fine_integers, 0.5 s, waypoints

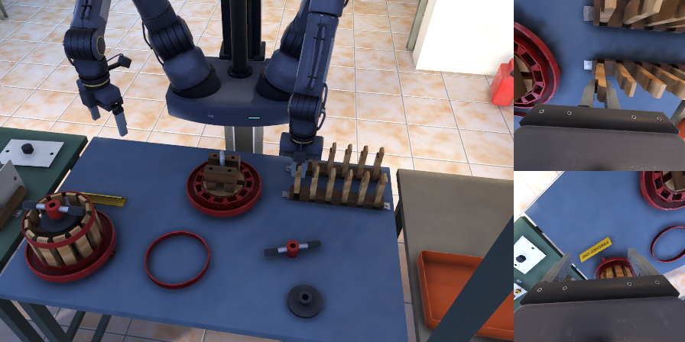R 393 -309 247, -1 0 -100, 56 83 -1, 100. L 408 197 107, 0 0 -100, 11 99 0, 15. Base. Camera 1242 119 931, -71 -3 -70, -5 100 0
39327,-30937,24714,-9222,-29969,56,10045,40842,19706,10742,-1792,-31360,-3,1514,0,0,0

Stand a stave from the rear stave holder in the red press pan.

39280,-30936,24736,-9224,-29973,52,10045,38913,14937,16441,-10423,-29663,39,0,1,15,0
